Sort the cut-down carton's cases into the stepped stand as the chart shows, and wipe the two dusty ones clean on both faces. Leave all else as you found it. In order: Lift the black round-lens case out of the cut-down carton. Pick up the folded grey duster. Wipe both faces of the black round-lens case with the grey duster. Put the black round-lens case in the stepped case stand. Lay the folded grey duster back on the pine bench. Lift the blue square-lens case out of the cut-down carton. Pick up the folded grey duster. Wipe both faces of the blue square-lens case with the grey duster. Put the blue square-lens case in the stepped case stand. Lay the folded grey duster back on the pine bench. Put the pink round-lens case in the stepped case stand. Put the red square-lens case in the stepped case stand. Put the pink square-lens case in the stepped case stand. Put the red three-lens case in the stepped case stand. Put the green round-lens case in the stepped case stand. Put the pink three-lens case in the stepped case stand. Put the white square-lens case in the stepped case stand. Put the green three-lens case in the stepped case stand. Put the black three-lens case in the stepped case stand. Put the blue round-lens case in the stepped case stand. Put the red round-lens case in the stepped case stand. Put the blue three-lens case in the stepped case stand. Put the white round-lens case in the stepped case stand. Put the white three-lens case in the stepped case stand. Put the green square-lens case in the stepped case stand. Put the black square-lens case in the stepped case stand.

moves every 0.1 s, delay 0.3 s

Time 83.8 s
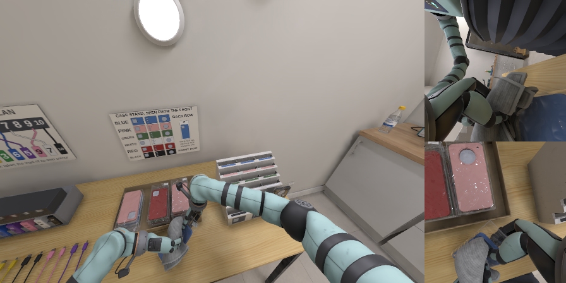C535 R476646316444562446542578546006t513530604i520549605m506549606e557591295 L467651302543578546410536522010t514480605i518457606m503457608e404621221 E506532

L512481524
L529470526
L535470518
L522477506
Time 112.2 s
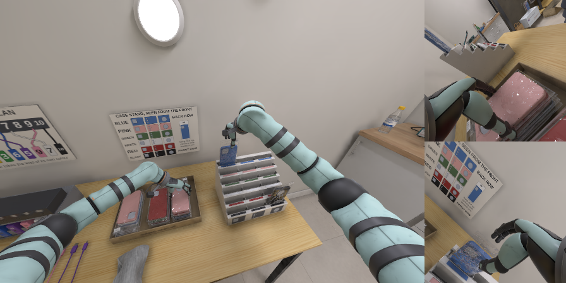C535 R521582374494599511479488597046t512510604i520568605m505568605e578573300 L463651355502600500403502478077t513505605i518416606m503416605e403597289 E506532

R499491476488502505500 L502485497502502500500
R500498474487503505500 L503482494505505500500
R500502474486503506500 L503482491509509500500
R499504474486503506500 L503484490511511500500
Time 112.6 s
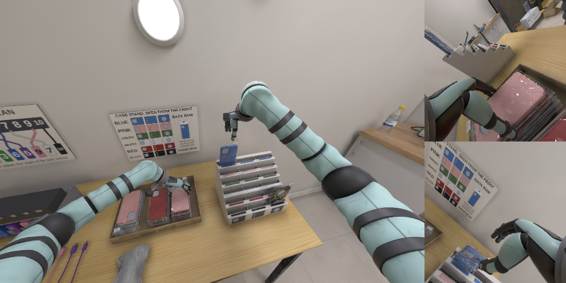C535 R520574367490599499481499598046t512510605i520568605m505568605e579566301 L463647354502600502402502479076t513505605i518416606m503416605e402595289 E506532

R497504476486504506500 L502486489512512501500
R494506479486506505500 L503486489512513501500t499489501i500506501
R490508483486507504500 L503486489512513500500
R487510488487508504500 L503486489512513500500
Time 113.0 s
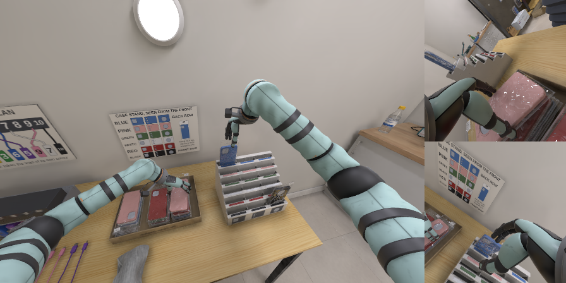C535 R519575356481596480486517598046t512510605i520568605m505568605e582565301 L464640351503598517400504495076t513505605i518416606m503416605e397594286 E506532

R484512492488509504500 L502486489512512500500
R482513495489510503500 L503486489512512500500
R480513498490510502500 L503487489512513500500
R478514500491511501500 L502487489513513500500
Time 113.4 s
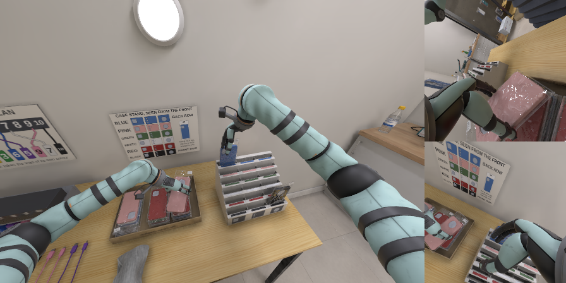C535 R513580350472589465496536593046t512510605i520568605m505568605e579565302 L465634347507593535401502515076t512504605i518416605m503416605e393594282 E506532

R477515503491512501500e473503503 L502487489513512501500
R476516505492512500500 L503486489512512501500
R475517507493512500500 L503486489512513500500
R475517509493513499500 L503486489512513500500
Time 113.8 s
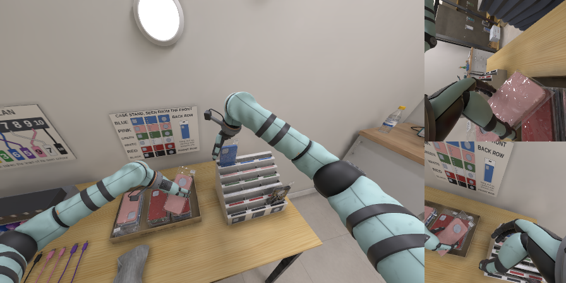C535 R503587351463582457511550586046t512510605i520568605m505568605e570565303 L466629344515585551406496534076t512504605i518416605m503416605e390594278 E506532

R476515509494512499500 L502488490511512500500
R479512508495511499500 L502489491511511500500
R485509506497508500500 L502490492509508500500
R491506503499505500500 L502492495506505501500
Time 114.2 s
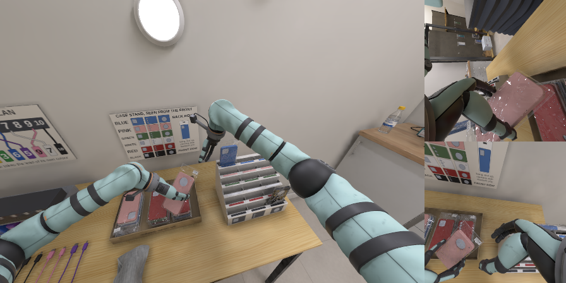C535 R491595355456577455527560576046t512510605i520568605m505568605e555563303 L467623340525575561414488550076t512504605i518416605m503416605e388593274 E506532

R496502501500503500500 L502496497503503501500
hold
hold
hold
